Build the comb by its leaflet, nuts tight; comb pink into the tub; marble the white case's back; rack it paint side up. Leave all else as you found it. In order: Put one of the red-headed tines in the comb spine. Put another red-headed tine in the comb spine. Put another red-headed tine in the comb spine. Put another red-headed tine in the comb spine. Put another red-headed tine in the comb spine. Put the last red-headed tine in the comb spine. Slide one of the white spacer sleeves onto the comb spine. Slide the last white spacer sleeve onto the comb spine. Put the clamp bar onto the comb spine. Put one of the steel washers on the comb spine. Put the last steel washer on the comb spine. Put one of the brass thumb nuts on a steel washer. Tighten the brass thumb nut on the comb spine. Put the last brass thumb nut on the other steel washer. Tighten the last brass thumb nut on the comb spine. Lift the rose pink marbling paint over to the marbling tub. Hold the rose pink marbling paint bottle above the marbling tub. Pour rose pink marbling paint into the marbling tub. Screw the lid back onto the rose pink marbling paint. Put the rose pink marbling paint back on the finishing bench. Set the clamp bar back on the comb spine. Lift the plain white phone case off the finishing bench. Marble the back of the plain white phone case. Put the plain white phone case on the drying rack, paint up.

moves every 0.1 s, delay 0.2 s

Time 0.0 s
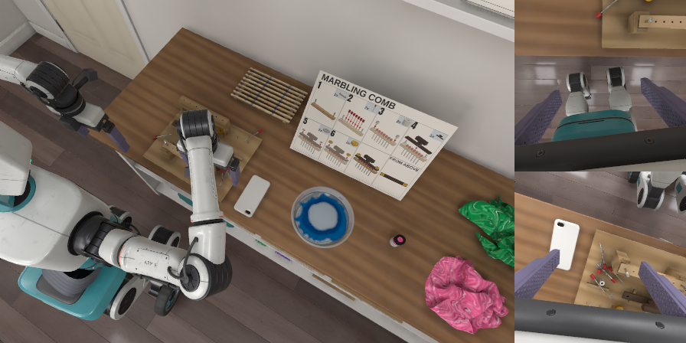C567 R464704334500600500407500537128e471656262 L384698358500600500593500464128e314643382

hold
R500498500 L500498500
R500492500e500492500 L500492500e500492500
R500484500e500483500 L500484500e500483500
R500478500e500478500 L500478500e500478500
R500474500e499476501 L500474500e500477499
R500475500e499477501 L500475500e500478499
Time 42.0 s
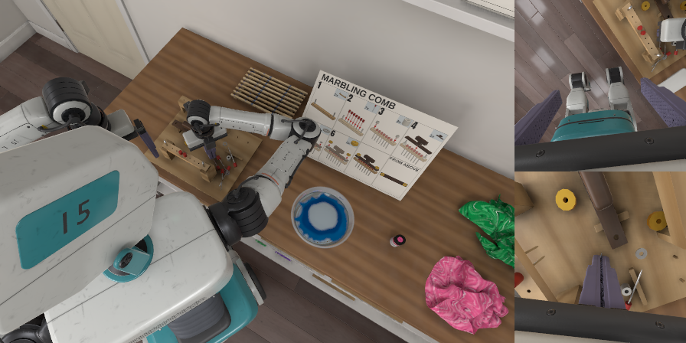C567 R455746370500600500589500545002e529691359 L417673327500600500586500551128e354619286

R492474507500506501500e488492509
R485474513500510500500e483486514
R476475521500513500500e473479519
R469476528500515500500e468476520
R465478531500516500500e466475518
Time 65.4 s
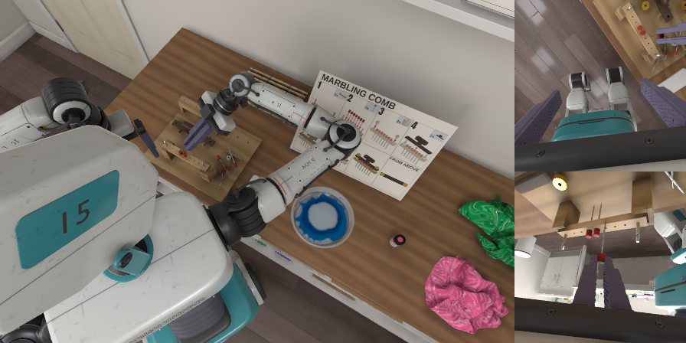C567 R441709359434566464549501413011e549672345 L417673327500600500586500551128e354619286

R497499496
hold
hold
R500501501499500501500
R499502501498500501500
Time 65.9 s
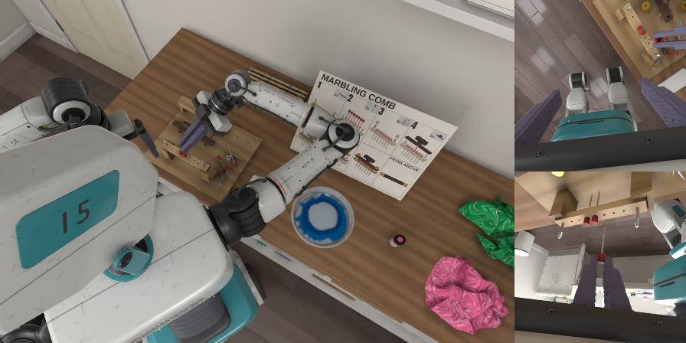C567 R439706356434566463550501413011e549673346 L417673327500600500586500551128e354619286

R499503502498500501500
R499504502498500502500
R499506501
R500507501
R500506500
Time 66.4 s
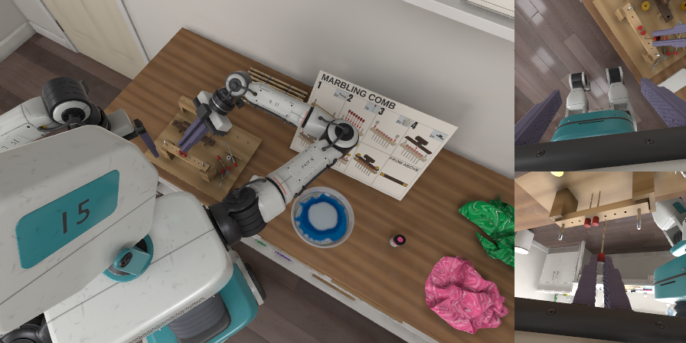C567 R439707357433563461550500413011e548673346 L417673327500600500586500551128e354619286

R500504500
R500502500
hold
hold
R500505500
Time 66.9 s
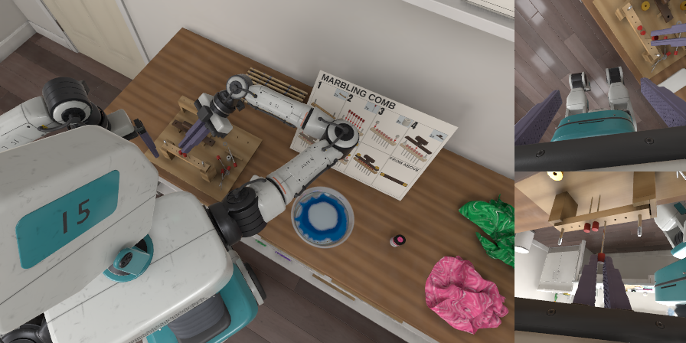C567 R438709357433563461550500413011e549673346 L417673327500600500586500551128e354619286

R500510500
R500516500
R500521500
R500521500
R500518500500500500507
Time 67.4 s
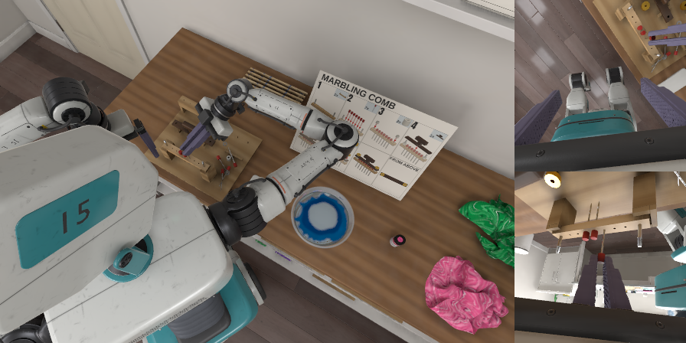C567 R438715357433563461550500413011e549674346 L417673327500600500586500551128e354619286

R500512500
R500506500
R500502500
hold
hold
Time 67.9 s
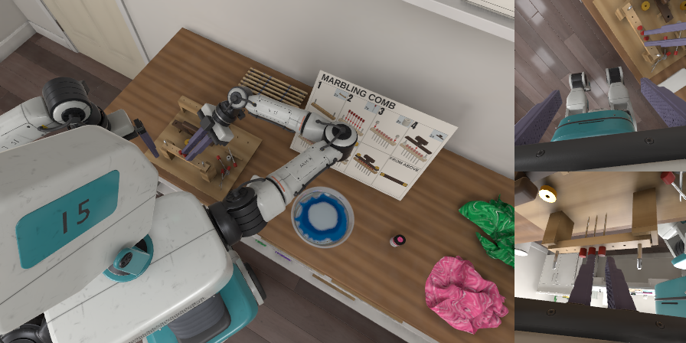C567 R438722357433563461550500413018e549675346 L417673327500600500586500551128e354619286

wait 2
R500496499501499500500
R501490499502498499500
R505481498506493497500
R510474494510487495496
R521474487514480492500
R532480481517475490500
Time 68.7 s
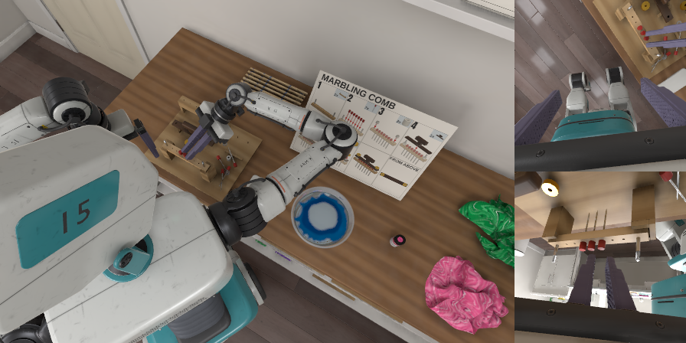C567 R439717357436566460554503416018e548675346 L417673327500600500586500551128e354619286

R539496476517470490500
R542513475515468489500
R535530480513467488500
R526543487511468489500
R517546493507473491500e486514512
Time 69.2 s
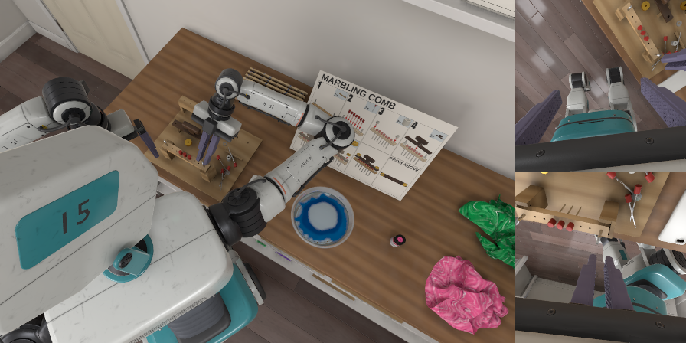C567 R459713345473588461591510459014e545675350 L417673327500600500586500551128e354619286

R510542497505481493500
R505529499503489496500
R502517499501496498500
R500507500
R500502500
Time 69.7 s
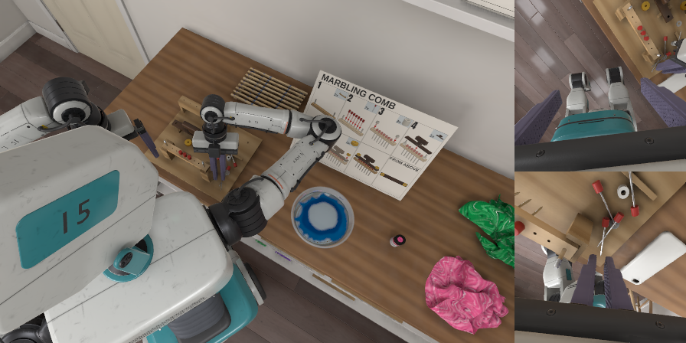C567 R465733343498594465600500496014e540681354 L417673327500600500586500551128e354619286

hold
hold
R500504499
R500508499500499500500
R500512498
R500515498
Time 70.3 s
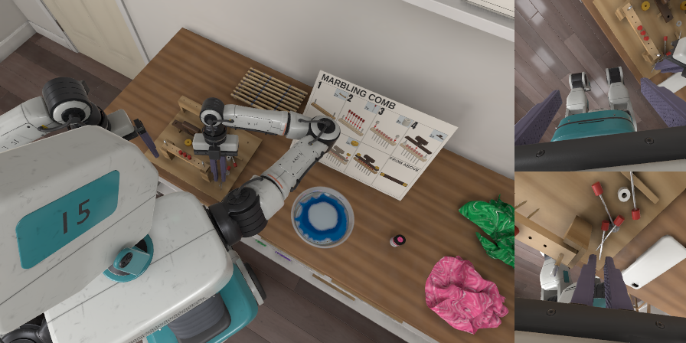C567 R465736342499594466600500496014e540681354 L417673327500600500586500551128e354619286

R500516497500500501500
R500514498
R500510498
R500506499
R500503500
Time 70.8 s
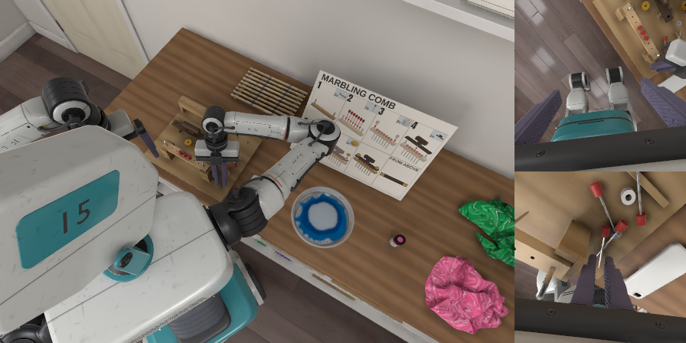C567 R465743341499594465600500497014e540683353 L417673327500600500586500551128e354619286

R500501500
hold
R500500500500500500497
hold
R500500500500500500497
R500500500500500500497
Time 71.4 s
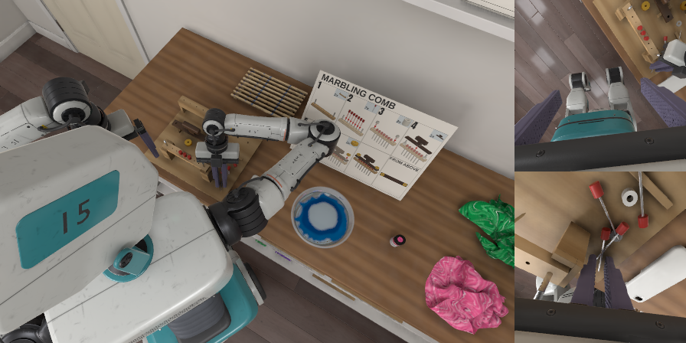C567 R465745341499594466600500497014e540683353 L417673327500600500586500551128e354619286

R500500500500500500497
hold
hold
hold
R500500500500500500497
hold
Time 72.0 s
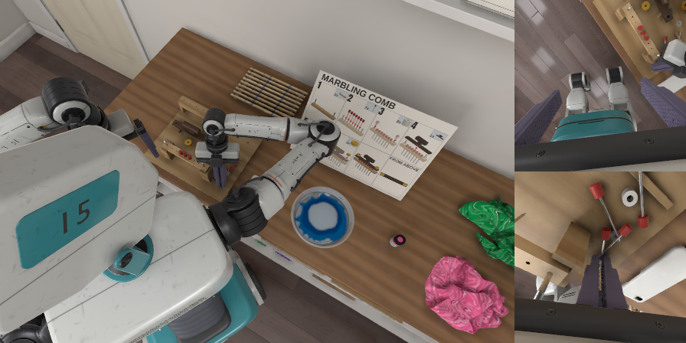C567 R465745341499594465600500497005e540683353 L417673327500600500586500551128e354619286

hold
hold
hold
R501497501500500500506
R501492502
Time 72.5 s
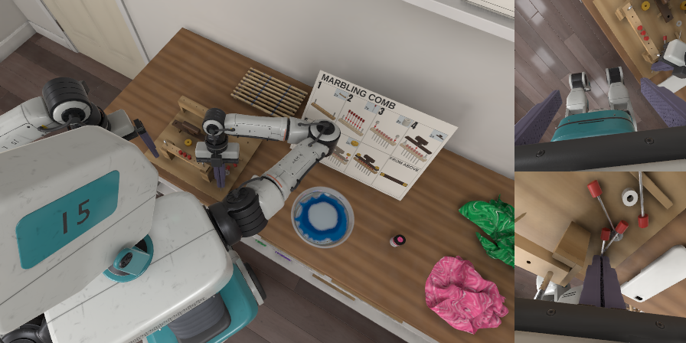C567 R465745341498594465600501497002e540683353 L417673327500600500586500551128e354619286

R499483503
R498474504500501499500
R494466507501503499500
R489459509501506499500
R484454511501510499500
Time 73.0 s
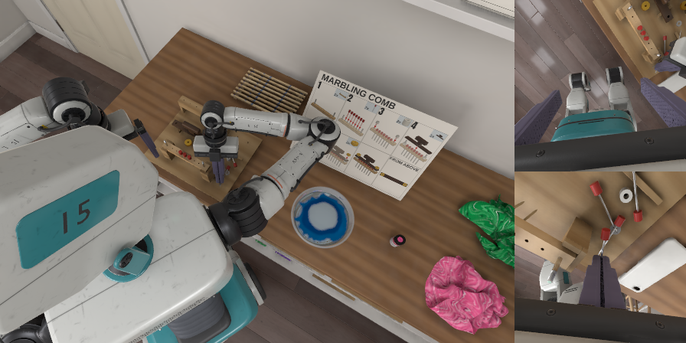C567 R465736343499594466600500496002e540682354 L417673327500600500586500551128e354619286

R479453513502512499500e474492520
R472461516502513498500e471485522
R464471520501514498500e468481522
R456483525501514499500e466480520
R451493529502514500500e461485518
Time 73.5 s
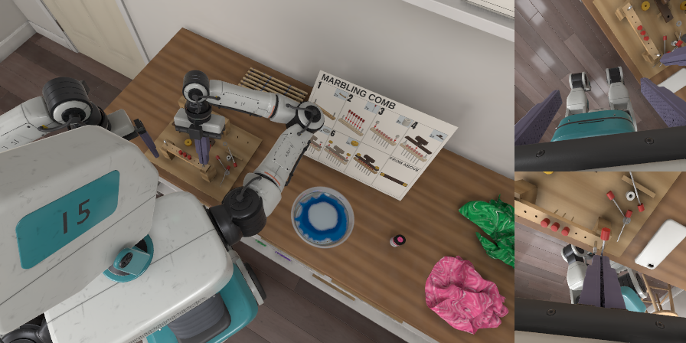C567 R453713350494595470597498475002e528677363 L417673327500600500586500551128e354618286

R449498531503515500500e460491515
R448500531503515500500
R447501531503514500500
R447502531502514500500
R447501532502515501500
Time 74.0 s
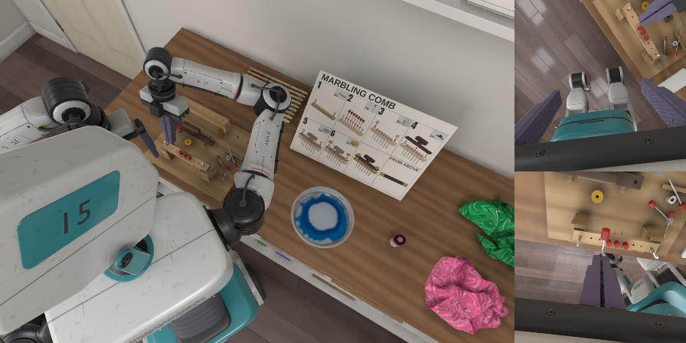C567 R423709368489596475585497448002e500670373 L417673327500600500586500551128e355619286

R448502531503515501500
R452508529503514501500
R456515526502514501500
R463528522502515502500
R471541518502515502500
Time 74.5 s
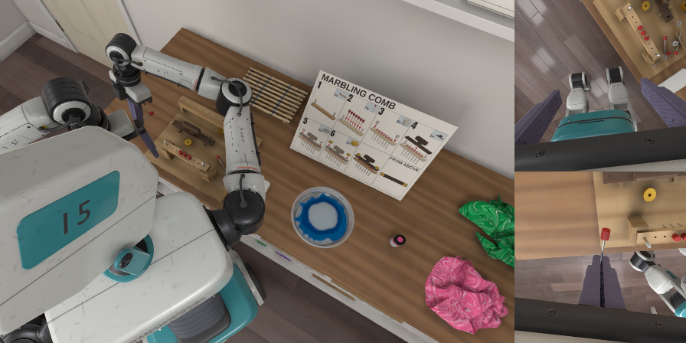C567 R398711382484597481570497429002e480667374 L417673327500600500586500551128e355619286

R477549515501513502500
R482552512501511502500
R488548508501509501500
R492540505501506501500
R496531502
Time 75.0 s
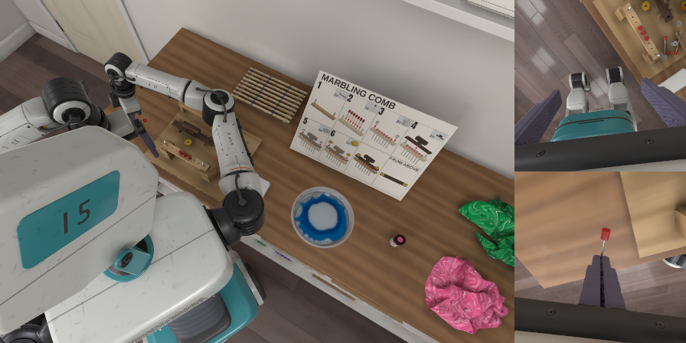C567 R384736391478597487550500413002e468678371 L417673327500600500586500551128e355619286

R500522501
R500514500500500500500
R500508500500500500511
R500504500
hold
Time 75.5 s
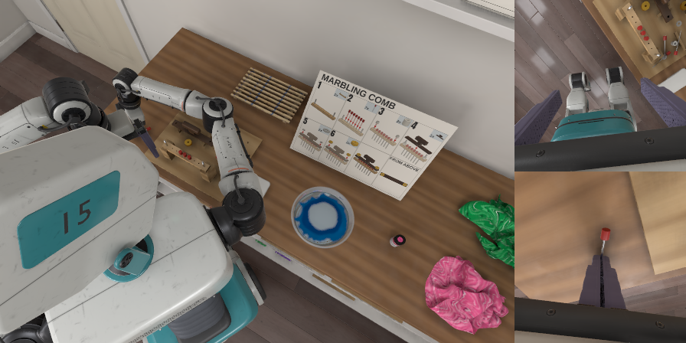C567 R383747391477597488548500412002e468683370 L417673327500600500586500551128e355619286

hold
hold
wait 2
R500497500500498500500
R500494500501494502500
R499490500503485505500
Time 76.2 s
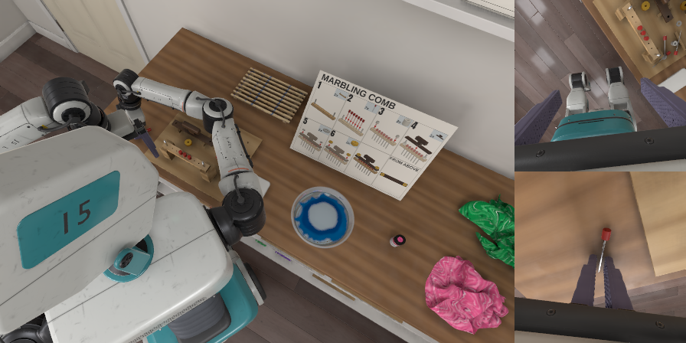C567 R383748391477597488548500412013e468683370 L417673327500600500586500551128e355619286

R500489500505476507500
R501490501507467509500
R502492501509461512508
R505495502510459513500
R507497503511458514500
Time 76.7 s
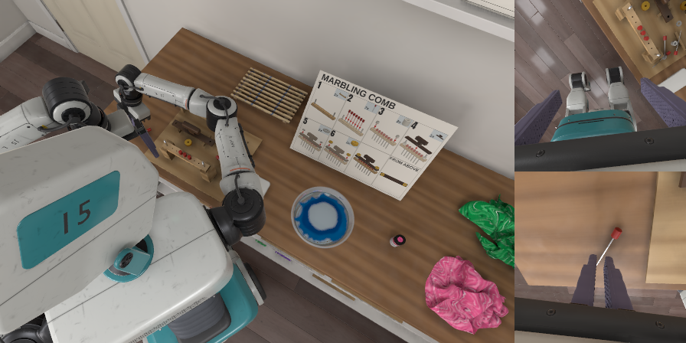C567 R383742391471594485580516442013e473683371 L417673327500600500586500551128e354619286

R507498504513458515500
R507498504514458516500
R508498504515459516500
R508498504516459517500
R507498505518459517500
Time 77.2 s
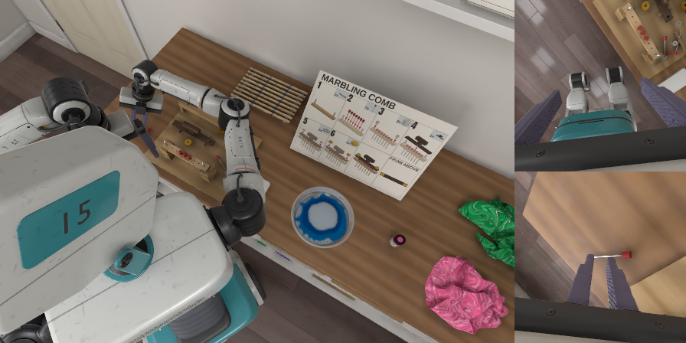C567 R387741393459589479587545520021e482686372 L417673327500600500586500551128e354619286

R507498505519460518500
R508497504519461519500
R508497504520462519500
R508497504522463520500
R507497504522464520500
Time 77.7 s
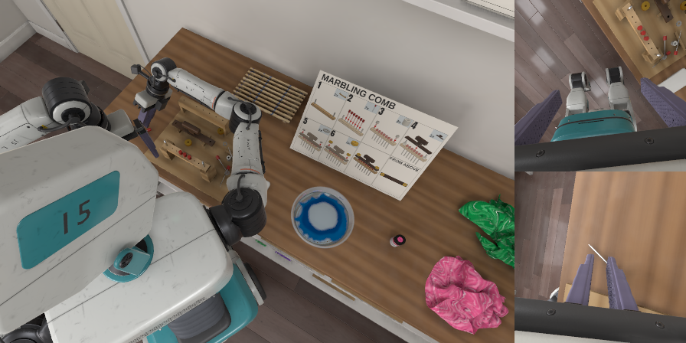C567 R391740395449582473535548580021e488690371 L417673327500600500586500551128e354619286

R507498504522467519500
R507498503520470517500
R505499502515478513500
R503499502509487509500
R502500501504494504500
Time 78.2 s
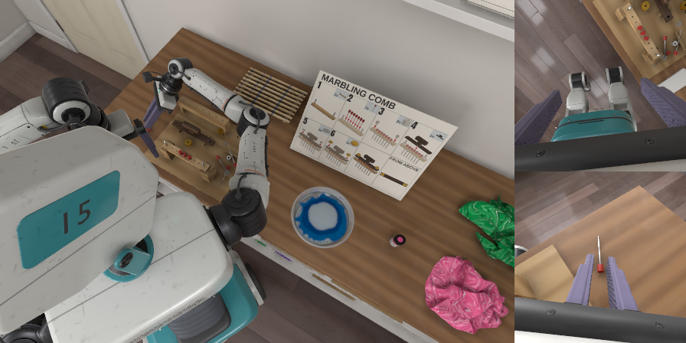C567 R395738398439573468464511593021e493694370 L417673327500600500586500551128e354619286

R501499500502498501500
hold
hold
R499504500
R497508499499501499500
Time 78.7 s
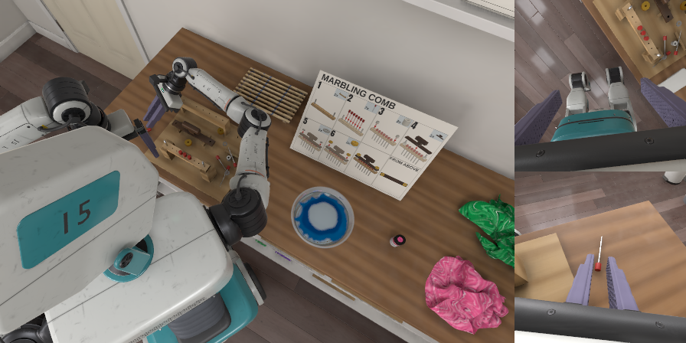C567 R396738398437571467452499588021e494695370 L417673327500600500586500551128e355619286

R495511497
R495513497
R495514497499500500500
R495512497
R496509498
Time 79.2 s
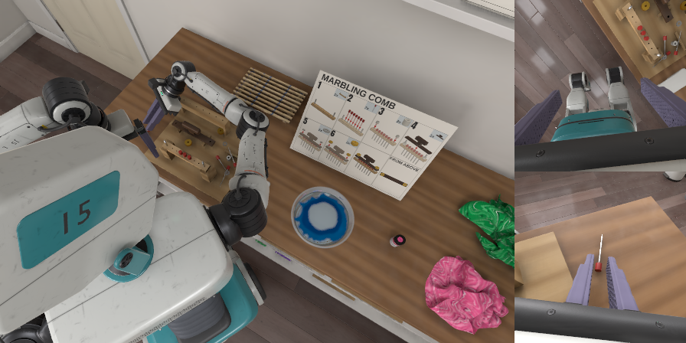C567 R394742397438571467453500588021e492696369 L417673327500600500586500551128e355619286

R498506499
R499503499
hold
R500500500500500500496
hold
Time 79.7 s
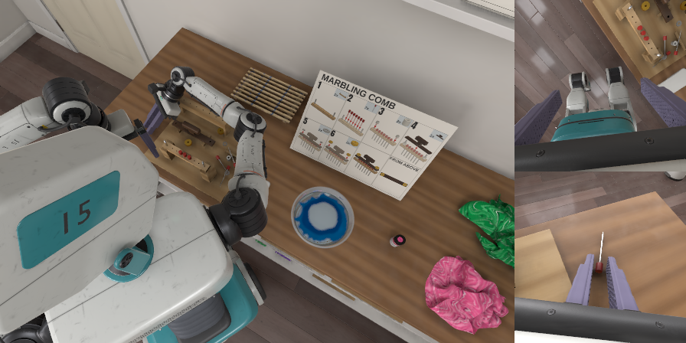C567 R393746396438571466453501588021e490698368 L417673327500600500586500551128e355619286

hold
R500500500500500500496
hold
R500500500500500500497
hold
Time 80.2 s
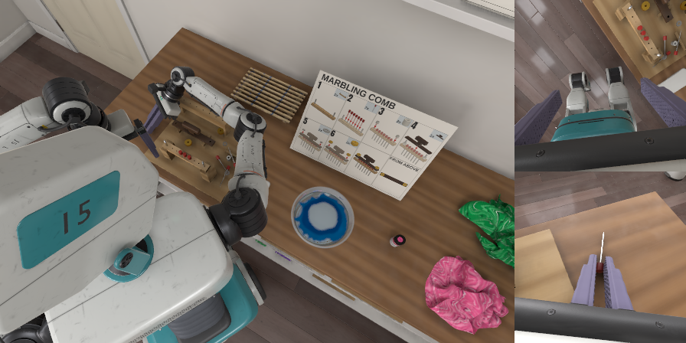C567 R393746396438571466453501588011e490698368 L417673327500600500586500551128e355619286

R500500500500500500497
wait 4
R500496499 L497499499
R499490499 L494496498
R497477496501499499500 L490492496
R495463491501497498500 L486489495500498500500
R492450484501496497500 L484485494500496500500
R489441479500494496500 L482484493500494500500
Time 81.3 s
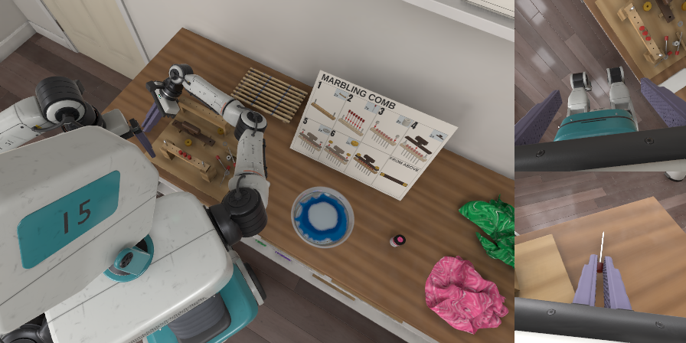C567 R392741395438571466453501588011e491696369 L414671326500600500586500551128e353619285

R488436477501493495500 L477491491500491500500
R487435475501493495500 L471501488500488500500e478499480
R488435473501492494500 L463513484500486500500e470504475
R490436471502491492500 L457522481500484500500e463511472
R493438468504491490500 L453527480499484500500e462516469
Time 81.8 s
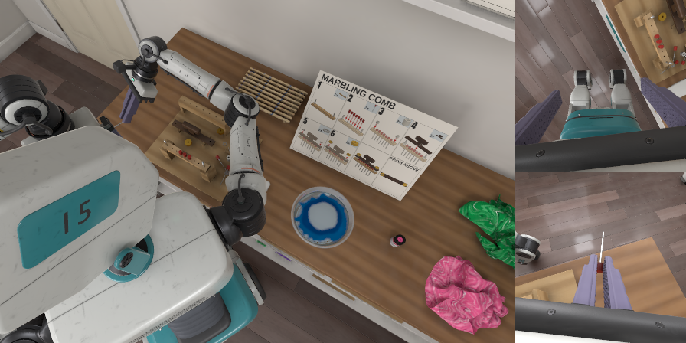C567 R387709384448576462444503583011e483680373 L402666321500600500578499563128e344617277

R497441465506491487500 L453527480499484500500
R505447463509491483500e467438482 L453527480499484501500
R512454464512491480500e473431474 L453527480500484501500
R520469472515493478500e481439471 L457525481500485501500
R527484479517495476500e488448470 L460523482499486501500
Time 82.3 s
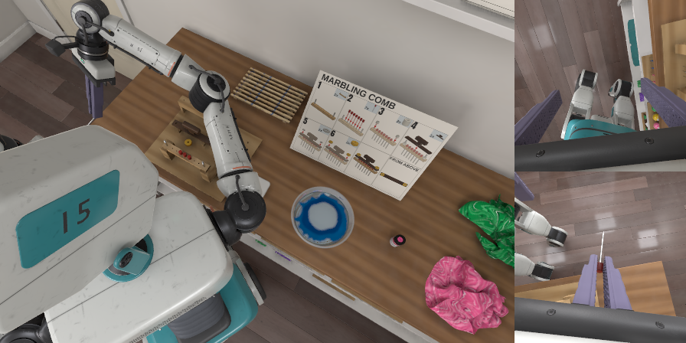C567 R385674364478591465431510572011e462644365 L375682309500600500552500585128e321629254

R536501489520498475500e498457474 L461522484499487500500
R544517498523501474500e505468481 L462522484500487500500
R547533507524504475500e508474485 L469518487500489501500
R546544513524506478500e506475483 L479512491500493501500
R543551516522507481500e499481482 L489506496499496501500
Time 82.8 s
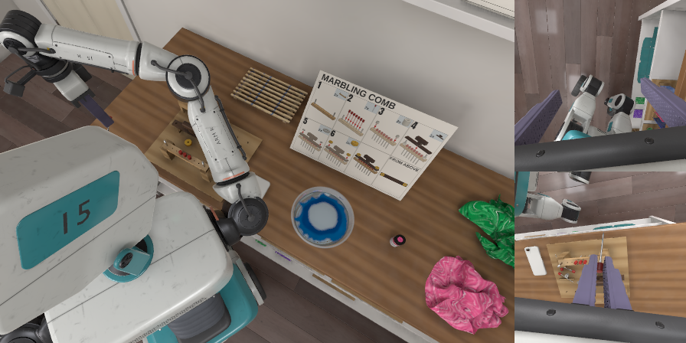C567 R402671357520598498433515573011e461625354 L355694300501600500530499595128e313640239

R539555515519508485500e491494490 L496502498
R531552513515507489500 L499501500
R522545510511505492500
R513533506507503495500
R505520502503501498500
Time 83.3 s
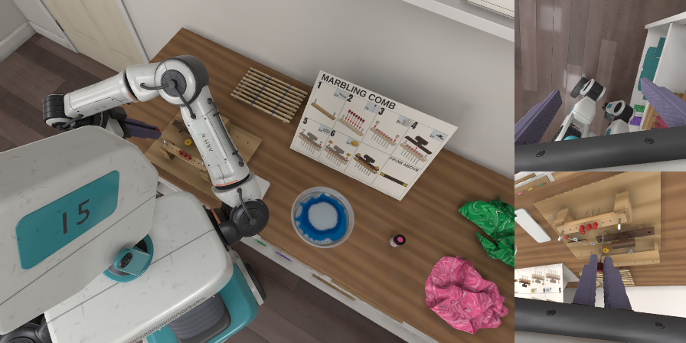C567 R424698364552580528447504585011e459619348 L349697298500600500523500597128e312643234

R501510500501500500500
hold
hold
hold
hold
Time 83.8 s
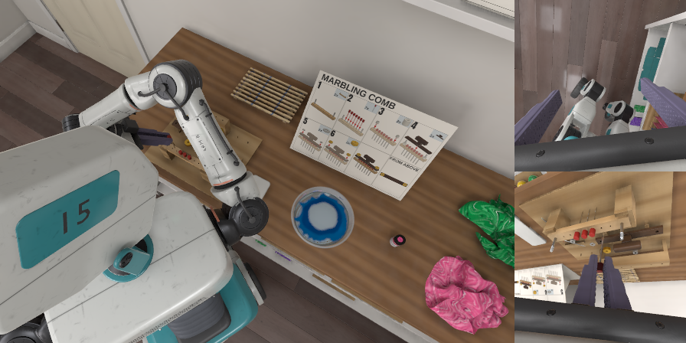C567 R427709366557576532450501587011e455623350 L349697298500600500523500597128e312643234

R500500499
R501501499
R502502498
R502504498
R501506499
R500507500500500499500
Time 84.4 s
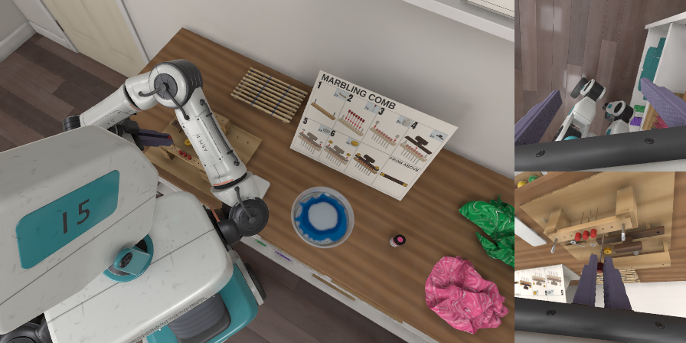C567 R428710365557576532450501587011e455623350 L349697298500600500523500597128e312643234

R500506500
R500504499
R500502499
R500501500
hold
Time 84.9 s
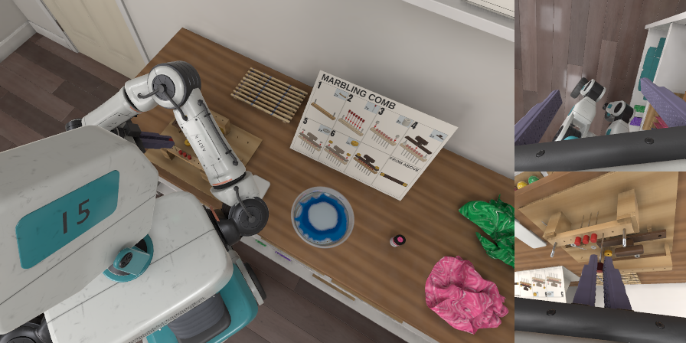C567 R428712365557575532450501587011e454625351 L349697298500600500523500597128e312643234

hold
R500505500
R500510500
R500516500e494506500
R500520500
R500521500
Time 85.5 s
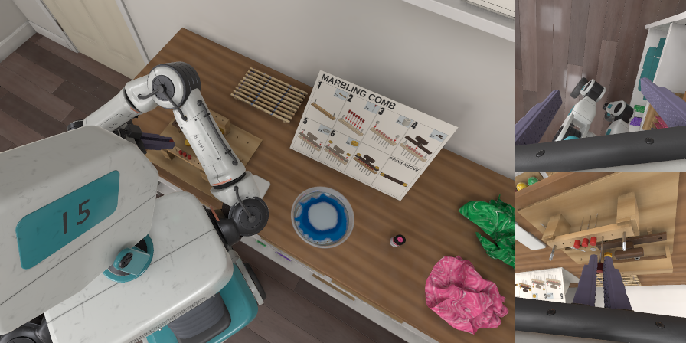C567 R428715365557575532450501587011e453627351 L349697298500600500523500597128e312643234

R500518500500500500507
R500512500
R500506500
hold
hold
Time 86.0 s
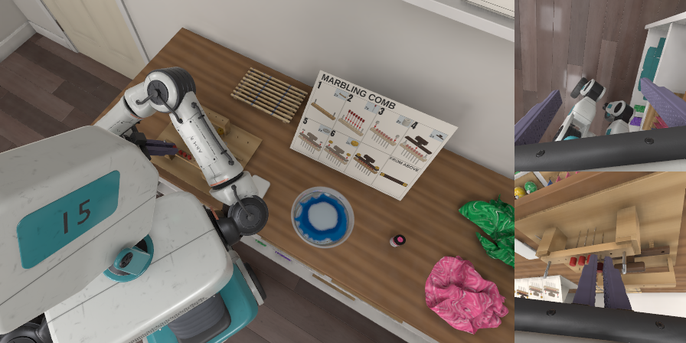C567 R428724365558575532450501587015e450631352 L349697298500600500523500597128e312643234

hold
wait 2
R500497500499500501500
R501493500498499502500
R506490503494497505500
R513489506490495508500
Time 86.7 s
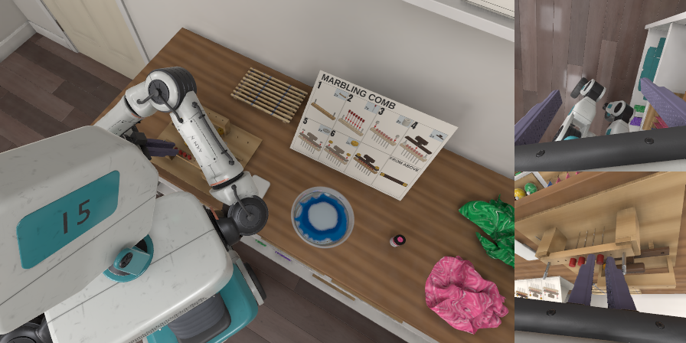C567 R428724365557576532450501586018e451631352 L348697298500600500523500597128e312643234

R522491509485492512500
R529495510481490515500
R534502506480489517500e591506517
R536509500481488519500e594517509
R537515492482487520500e595530500
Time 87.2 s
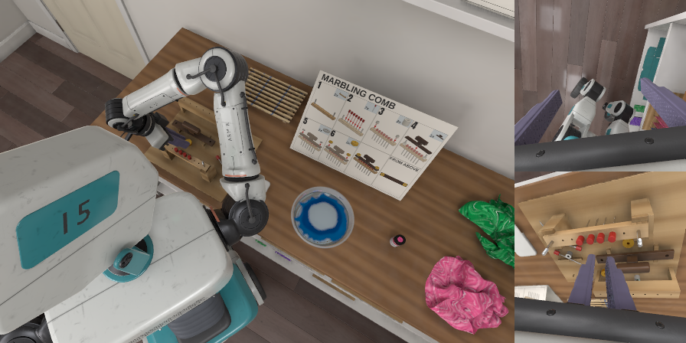C567 R439720369535592516437510577018e479626361 L349697298500600500523500597128e312643234

R537519487483487521500
R535520484485487521500
R534519483486487521500
R532518484487488521500
R531517485489489520500
